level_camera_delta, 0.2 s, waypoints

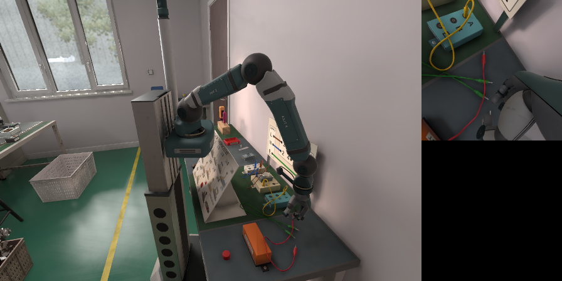R 277 594 574, -51 82 -26, 77 57 29, 14, tips 17 27 107, 17 67 107, 6 44 74. Base. Camera 1491, -2 40 92, 100 4 0

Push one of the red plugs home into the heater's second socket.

R515507527494552473499t500499499i500500500m500500500 B500500500
